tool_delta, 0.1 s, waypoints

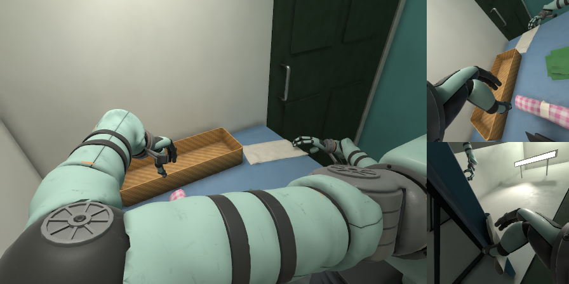R 314 592 780, -90 42 12, -43 -90 -8, 49, tips 13 8 105, 18 70 106, 4 70 106. L -149 369 450, 2 100 8, -26 9 -96, 40, tips 13 -13 104, 18 -66 105, 3 -65 105. Base. Camera 1370, -5 56 83, 100 8 0

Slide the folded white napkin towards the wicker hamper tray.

R499499500501501500501t500500500i500500500m500500500 L499501500500500500499t500499500i500500500m500500500 B501500500
